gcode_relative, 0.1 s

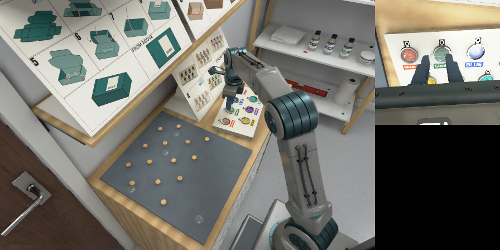R 486 -306 66, 0 1 -100, 21 -98 -1, 27. Base. Camera 219 368 763, 38 -53 -76, -83 -56 -4

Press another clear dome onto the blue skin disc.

G91 G1 X2.1 Y-17.2 Z-1.7 A0.0 B0.0 C0.0 S17.6
